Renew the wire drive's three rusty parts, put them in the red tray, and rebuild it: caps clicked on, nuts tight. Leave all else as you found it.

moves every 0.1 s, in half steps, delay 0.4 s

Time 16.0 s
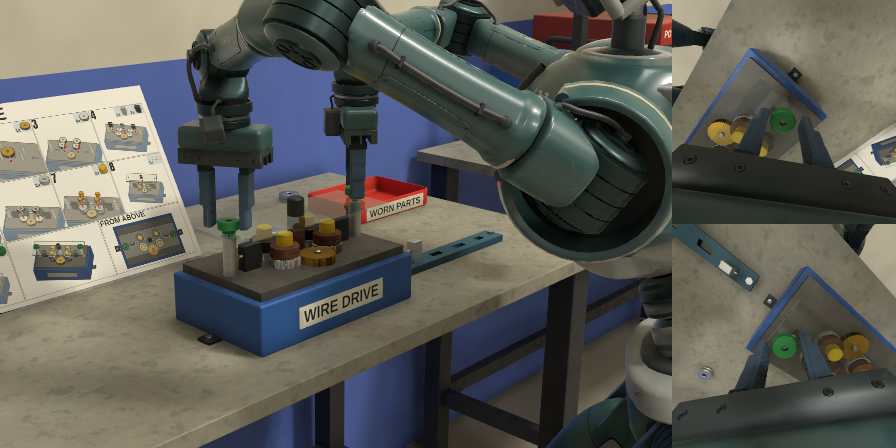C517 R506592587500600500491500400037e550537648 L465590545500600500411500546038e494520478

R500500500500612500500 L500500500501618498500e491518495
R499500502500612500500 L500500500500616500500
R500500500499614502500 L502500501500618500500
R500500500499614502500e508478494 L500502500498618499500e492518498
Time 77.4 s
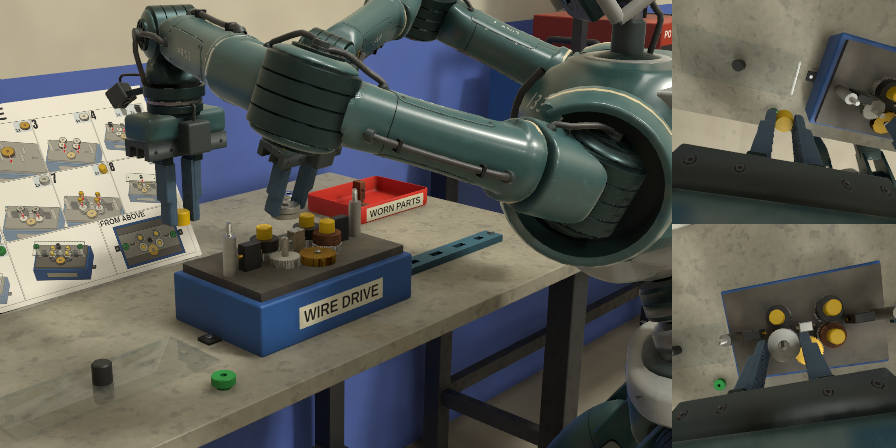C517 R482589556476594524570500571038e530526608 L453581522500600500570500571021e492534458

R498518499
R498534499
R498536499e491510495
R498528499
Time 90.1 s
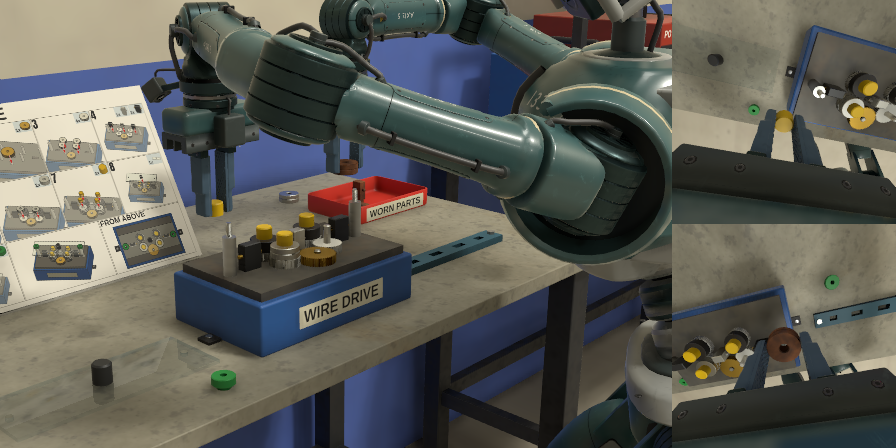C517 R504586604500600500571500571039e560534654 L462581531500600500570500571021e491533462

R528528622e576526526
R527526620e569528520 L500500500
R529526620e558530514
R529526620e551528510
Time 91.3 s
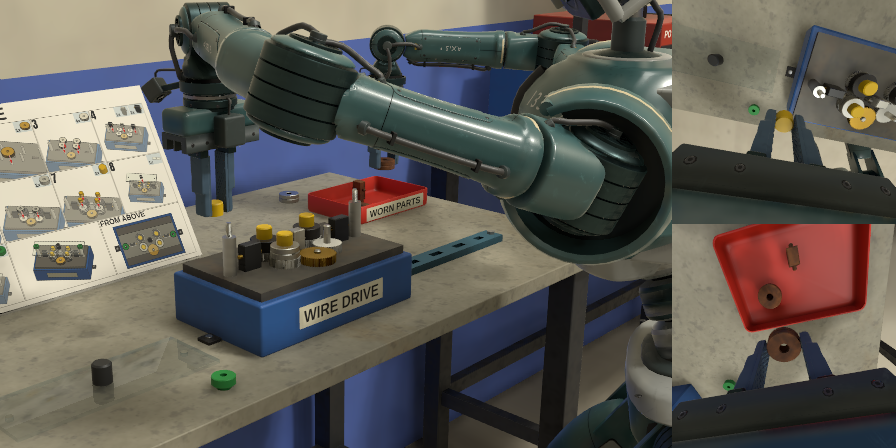C517 R524605684500600499570500571039e597551668 L462581531500600500570500571021e491533462

hold
hold
hold
hold
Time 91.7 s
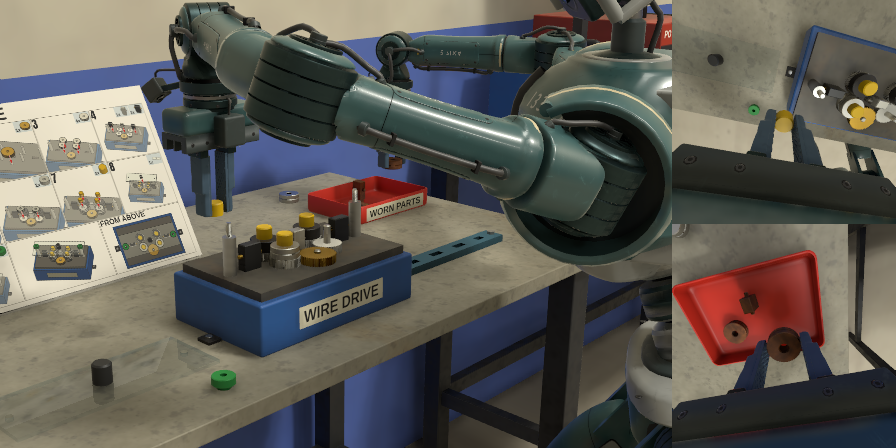C517 R528608699500600500570500571039e596553668 L462581531500600500570500571021e491533462

hold
R501526503
R503554505500502500500
R503570505
R501568503
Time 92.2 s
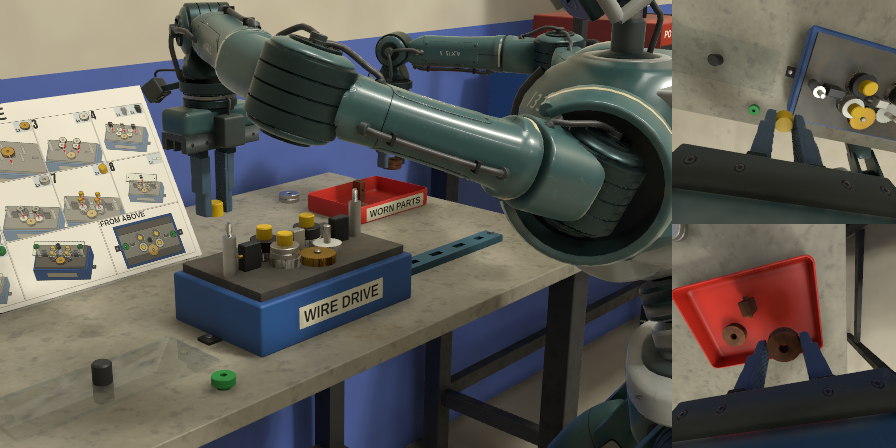C517 R528608699500600500570500571039e596553668 L462581531500600500570500571021e491533462

R500552500
R500532500
R500514500
hold
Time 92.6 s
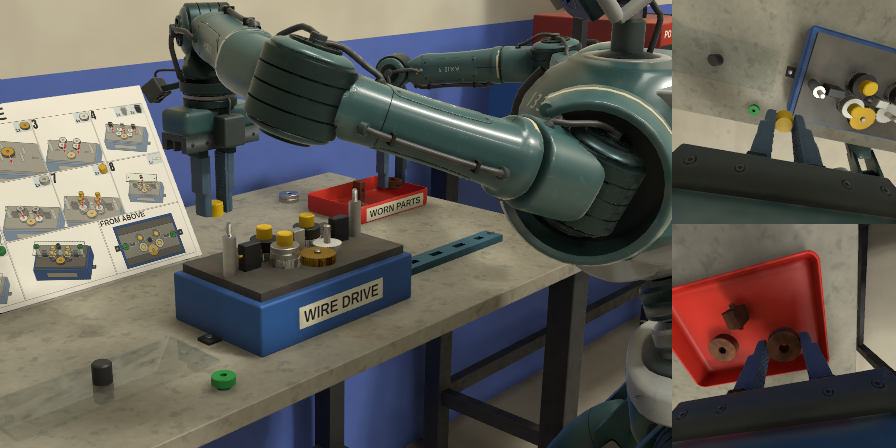C517 R528622700501600500571500571039e595556668 L462581531500600500570500571021e491533462

hold
R500502500500500500511
hold
hold
hold
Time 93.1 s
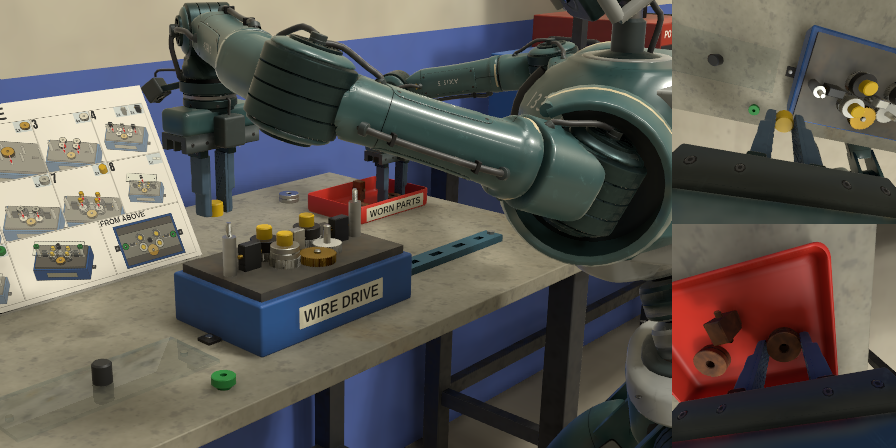C517 R528626700500600500571500571039e594557668 L462581531500600500570500571021e491533462

R500486500
R498464499
R485440501503500503506
R465424504508500509500
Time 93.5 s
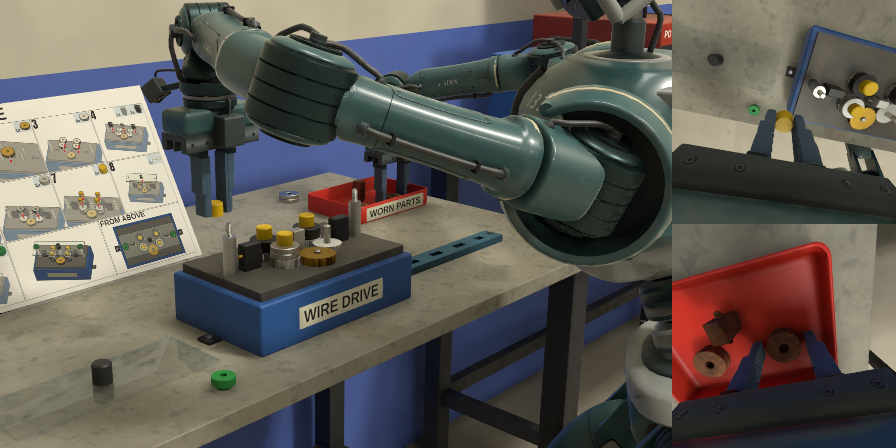C517 R528626700500600500571500571050e594557668 L462581531500600500570500571021e491533462

R436430505513500512500e470472497
R407454508517500518500
R389478511522500522500
R385496511524500522500
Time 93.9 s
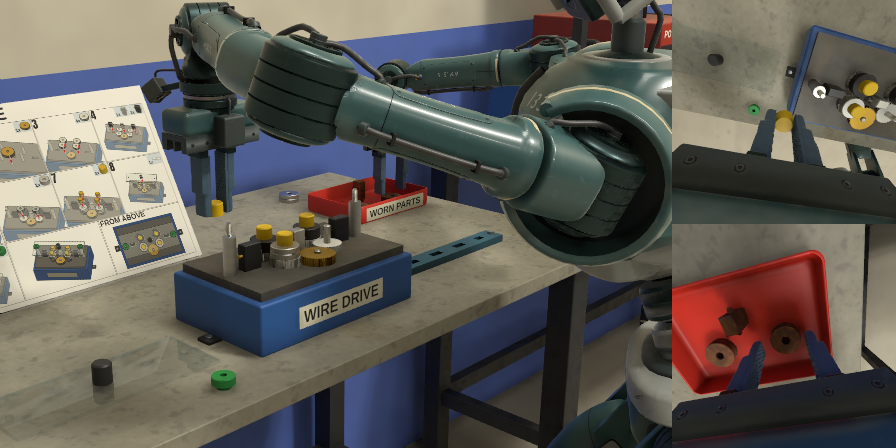C517 R526617700498600502571500571056e594554668 L462581531500600500570500572021e491533462

R386500510522500524500
R390502509522500524500
R407502508519500521500
R429502507514500515500
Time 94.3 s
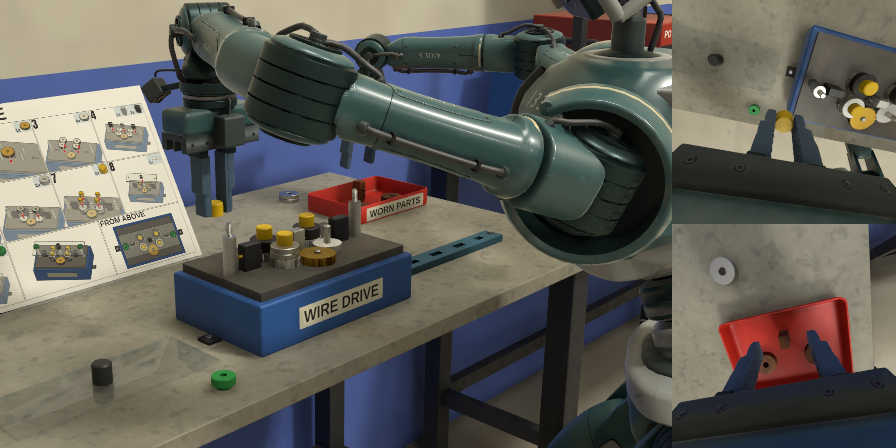C517 R505608702484597516571500571056e582551666 L462581531500600500570500571021e491533462

R456502505510500509500
R482502503
hold
hold
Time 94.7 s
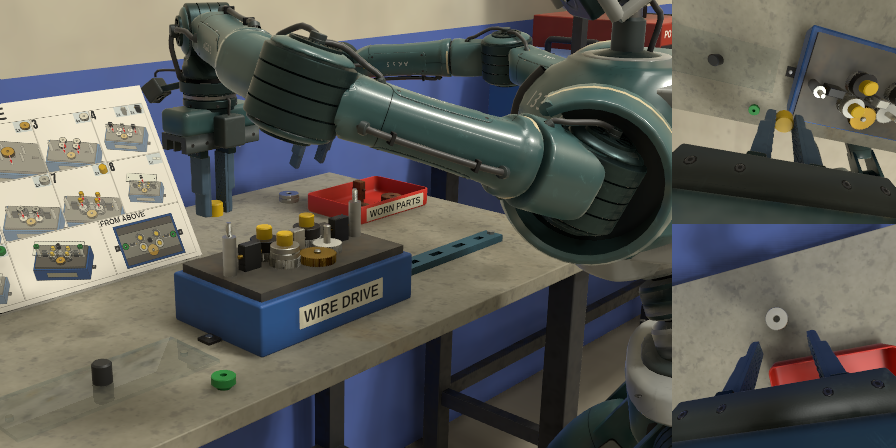C517 R483608704470591530571500571056e569553662 L462581531500600500570500571021e491533462

hold
R497524510500500500497
R496548518500500500497
R496560518
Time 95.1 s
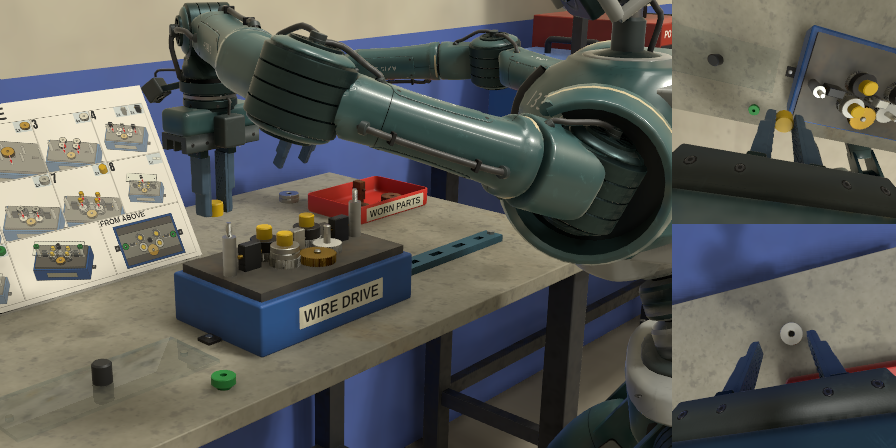C517 R479609704467589532571500571056e568553662 L462581531500600500570500571021e491533462

R495556515
R498550508
R499542502
R500524500
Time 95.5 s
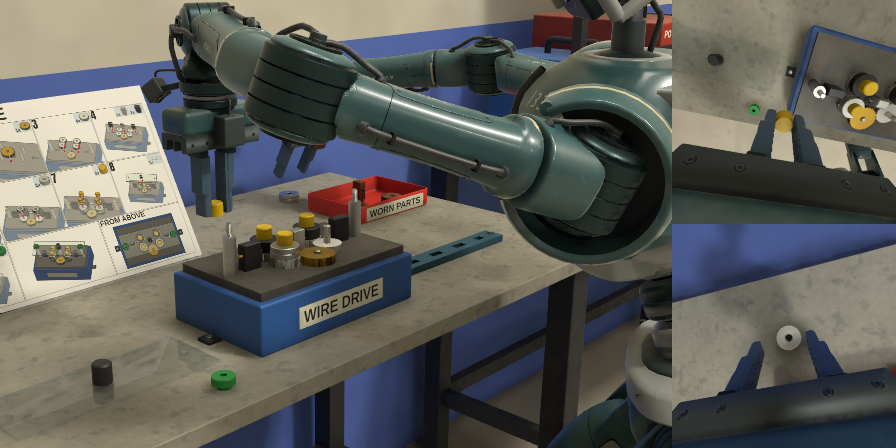C517 R479617707468589532571500571053e565557661 L462581531500600500570500571021e491533462

R500508500
hold
R500500500502500501473
hold
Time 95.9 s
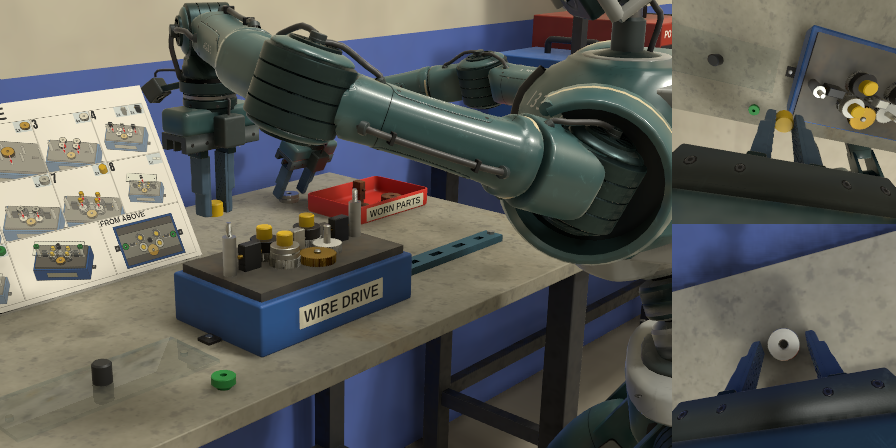C517 R478626708468589532570500571053e563561660 L462581531500600500570500571021e491533462

hold
hold
hold
hold
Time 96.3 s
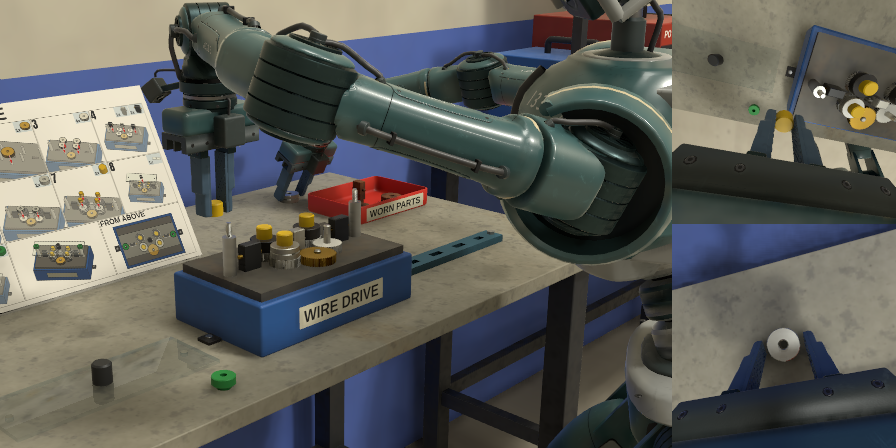C517 R478626708467588533570500571039e563561660 L462581531500600500570500571021e491533462

R501472492e509480505
R504448476e522466509
R508442442e533460515
R515454406498500499500
R518460386
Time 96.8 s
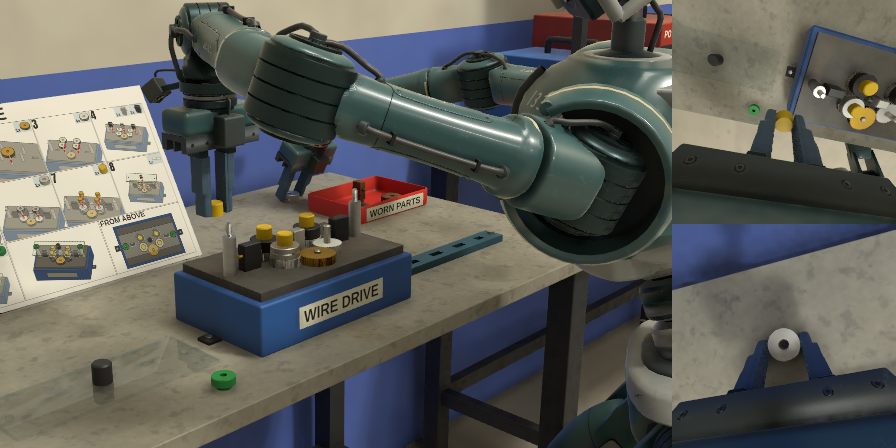C517 R478624707467589533570499571039e564560660 L462581531500600500570500571021e491533462

R518466380
R516468379
R516468379
R516468379e494474494
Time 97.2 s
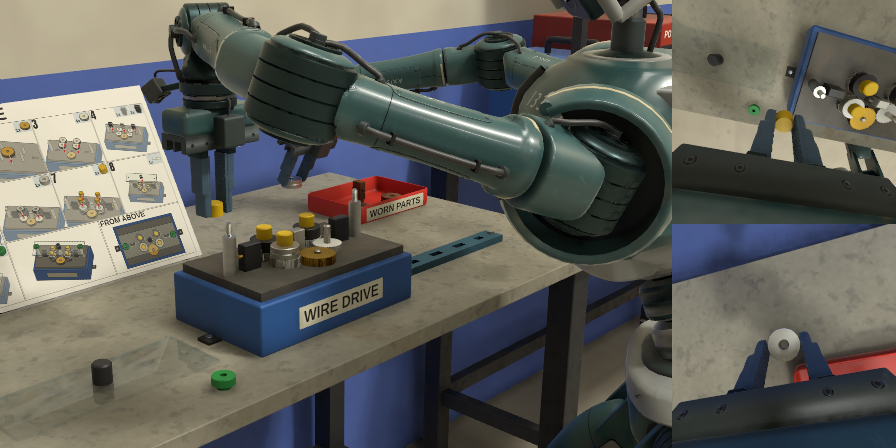C517 R481613689467588533570500571039e573552664 L462581531500600500570500572021e491533462

R516468379
R516468377499500497500
R516468377
R516470379501500498500
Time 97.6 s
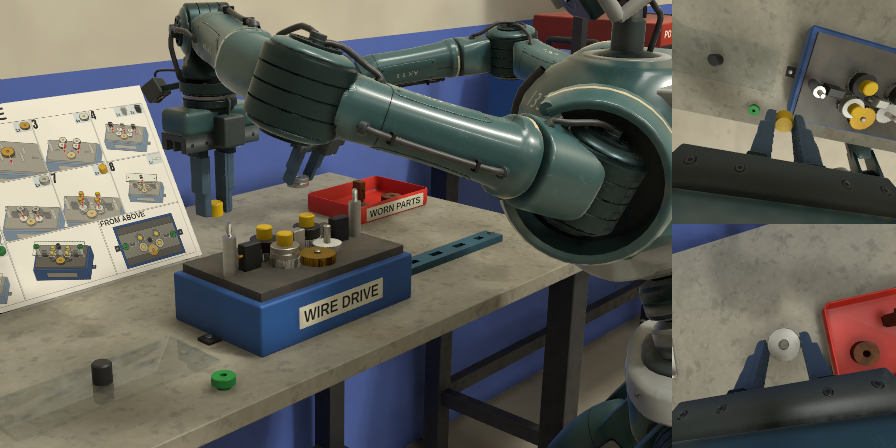C517 R484606663466588533570500571039e574547664 L462581531500600500570500571021e491533462

R514468378e449466469
R514468378e445464463
R516468379e441466456
R518470380e437466446
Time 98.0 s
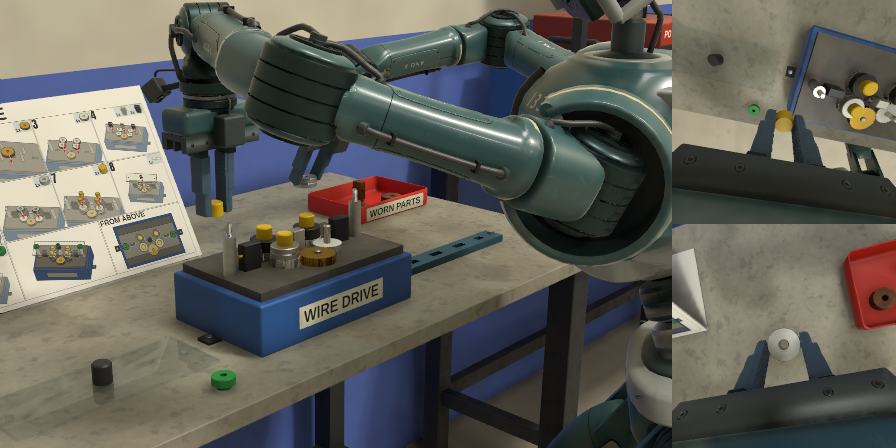C517 R487599636467588533571500571039e567542660 L462581531500600500570500571021e491533462

R516468379
R515470381
R515472381501500498500
R514480383
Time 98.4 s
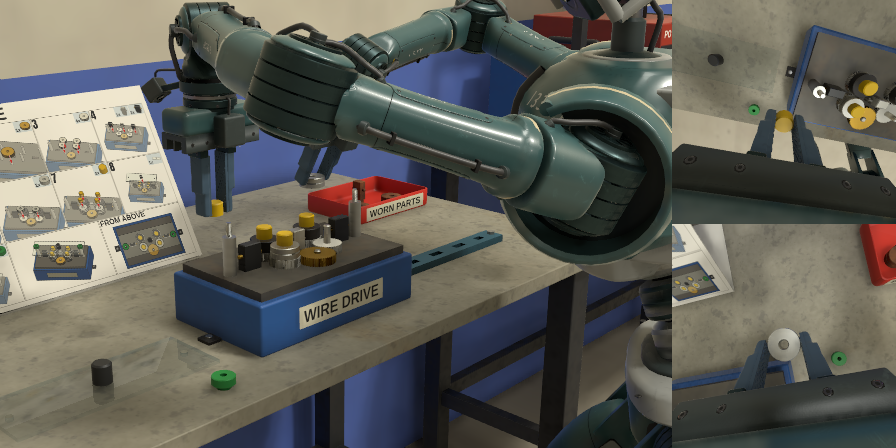C517 R491592610467588533571500571039e555534650 L462581531500600500570500571021e491533462

R513490389
R510508417e463488433
R507520452
R502516480
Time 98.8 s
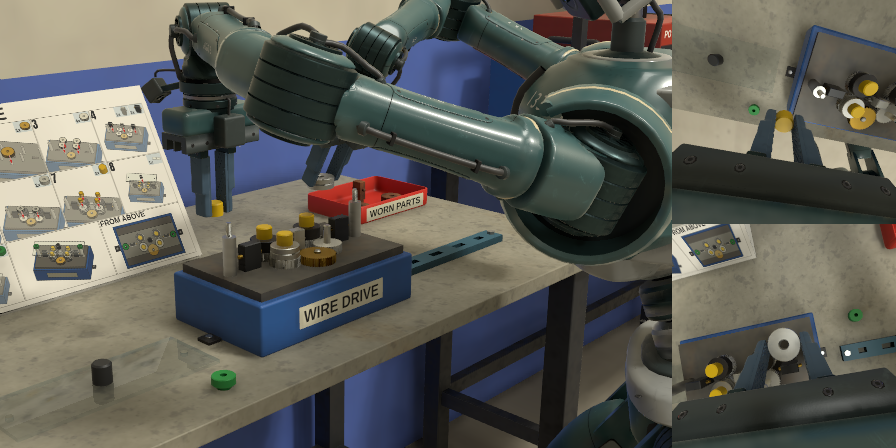C517 R494586583467588533571499571039e541528633 L462581531500600500570500571021e491533462

hold
R500500500
hold
R500502500
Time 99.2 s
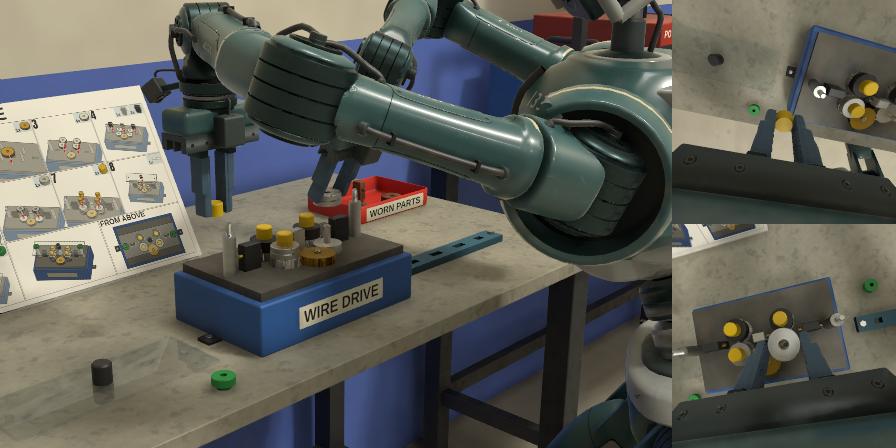C517 R495588570467588533571499571039e535527623 L462581531500600500570500571021e491533462

R500518500
R499536497
R499536497
R500530500
R500528500
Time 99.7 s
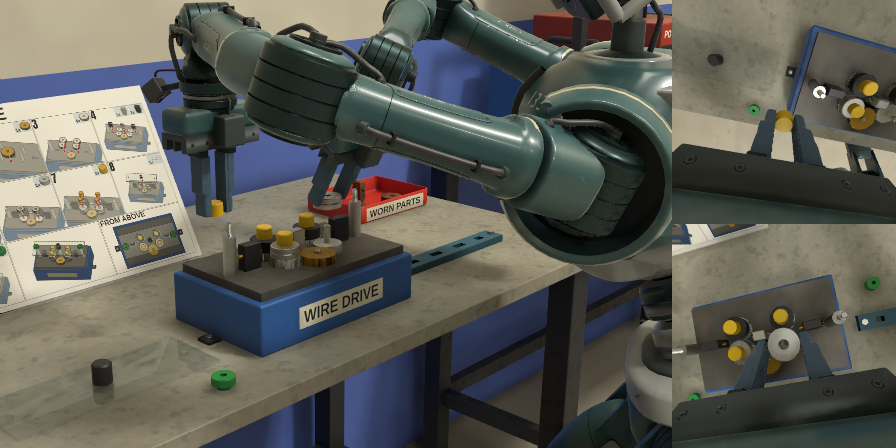C517 R495589570467589533571500571039e534528623 L462581531500600500570500571021e491533462

R500530500
R500528500
R500524500
R500514500
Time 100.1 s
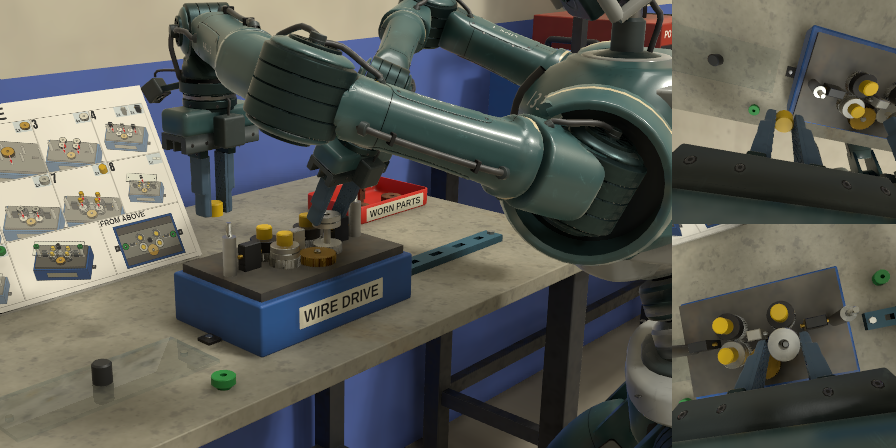C517 R495597570467588533570500571039e532532622 L462581531500600500570500571021e491533462

hold
hold
R498500499500500500500
hold
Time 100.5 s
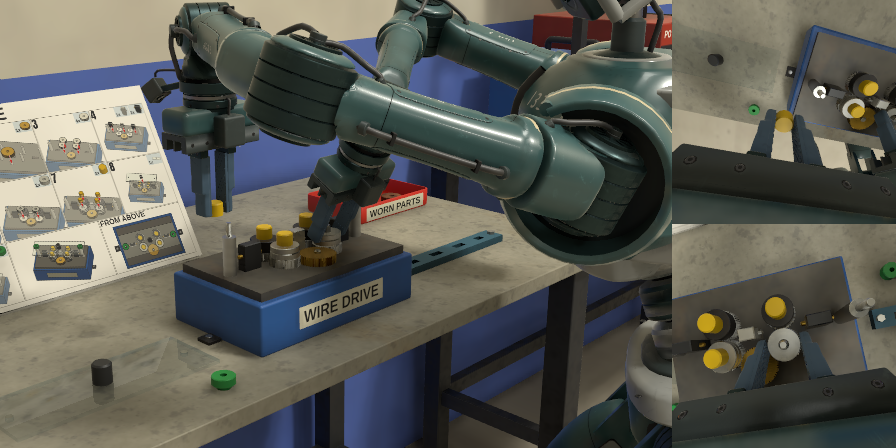C517 R495602570467588533571500571039e531534622 L462581531500600500570500571021e491533462

hold
hold
R500500500
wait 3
R500500500500500500510
R500500500500500500507
hold
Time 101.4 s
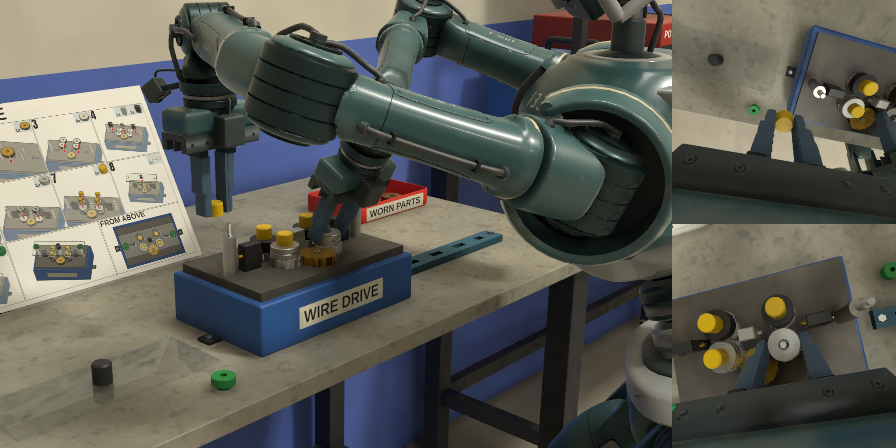C517 R495602570466588533571500571039e531534622 L462581531500600500570500572021e491533462

hold
R500494500501500498500
R501472503501496496500
R505448512502486492500
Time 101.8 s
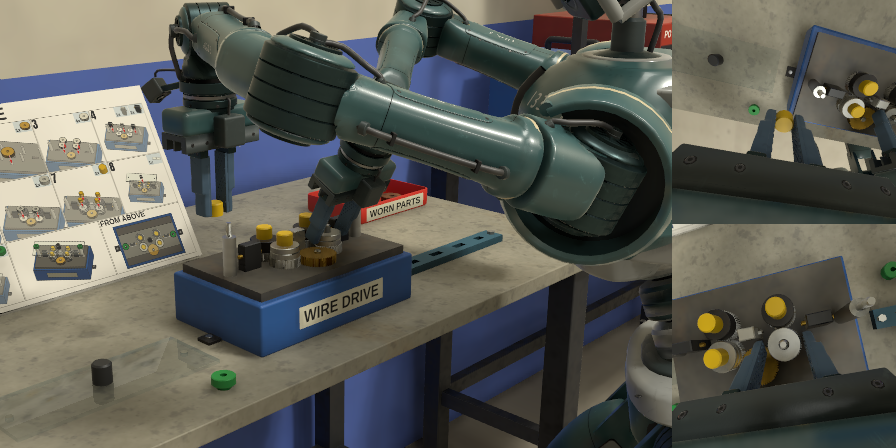C517 R495602570466588533571500571046e531534622 L462581531500600500570500571021e491533462

R513432531508462482500
R520432550512436468500
R523452560513422464500
R526474563512416464500 L504502506500498500500
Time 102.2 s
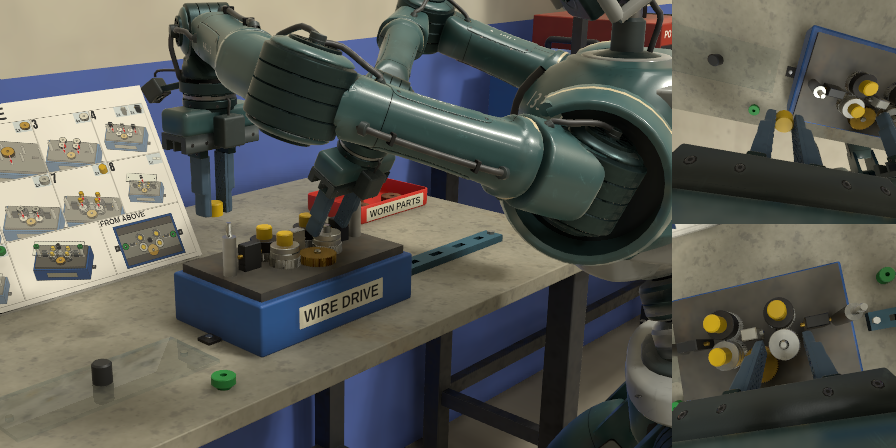C517 R496596571468589533567497574046e533531624 L462581531500600500570500571021e491533462

R526488563512412464500 L520504521500492500500
R526498563510410468500 L538506544500486500500
R525510565508410469500 L557510564500480500500
R525522565505410470500e554530553 L573514580500474500500e496484560
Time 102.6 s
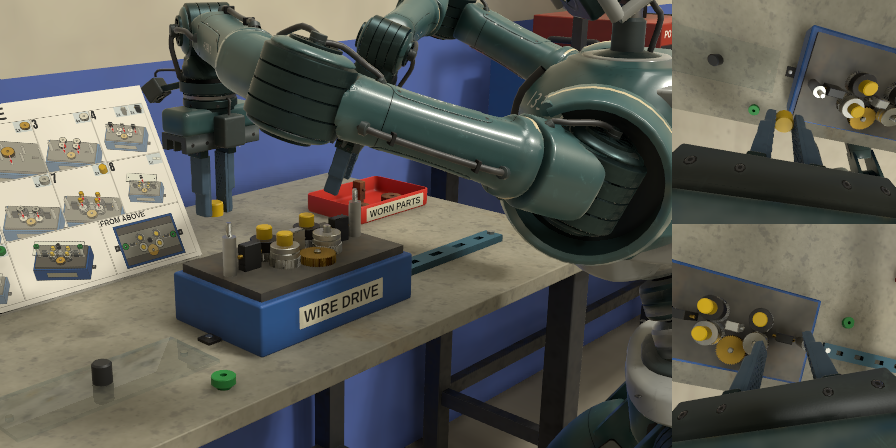C517 R501585584475594525515479597046e545529639 L462581532500600500569500572021e491533462

R525532565504410474500 L579516588500470500500e498482571
R526544563501410477500 L579516586500470500500e501484576
R526556563498408479500 L578516584500470500500e504488579
R524562562498406480500 L571514579500472500500e508490574
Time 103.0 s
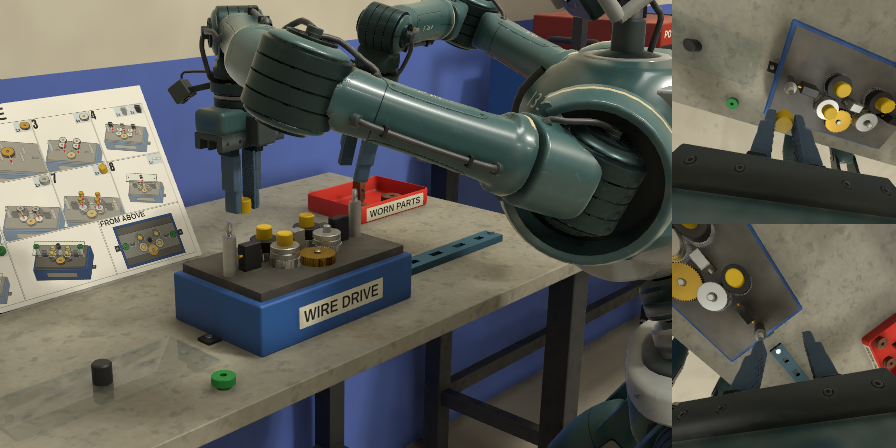C517 R506587598484597516446478581046e556536652 L474584545500600500558500582021e490531472

R524562562495408484500 L555510564503478499500e510492562
R523558558494416486500 L538508544503486499500
R517546545495432490500 L519504521
R511534531496452492500 L504500506500498500500
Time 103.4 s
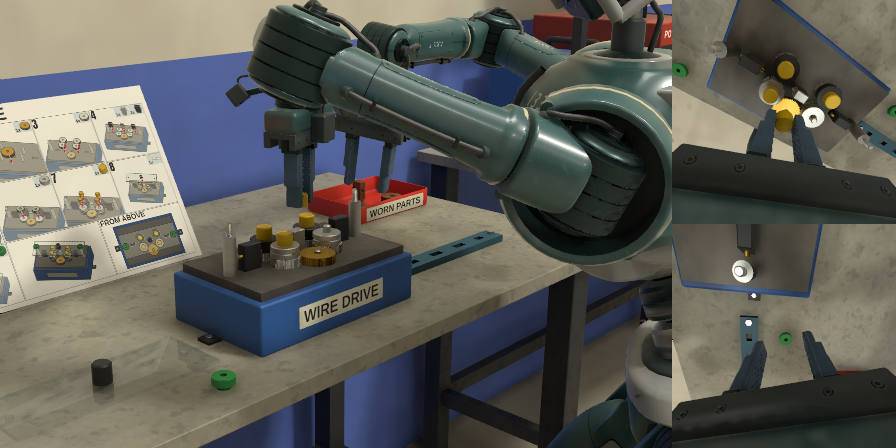C517 R512598612493600507404491527046e569546661 L491587564500600499538501592021e491528489

R506516514499476497500
R503504505500492500500 L501500498
hold
hold
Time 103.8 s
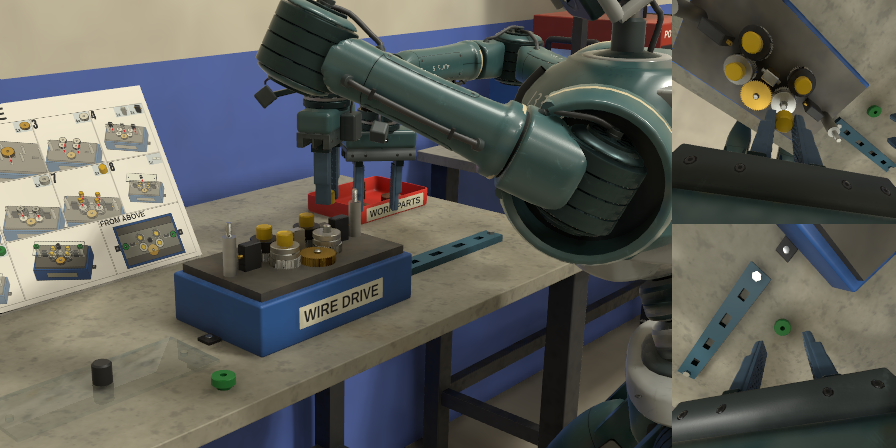C517 R516609622500600500403500476046e578553665 L496588570500600500532500595021e492528495

L500526500
L500548500500504500500
R498500499 L500544500500526500500
L500526500500548500500
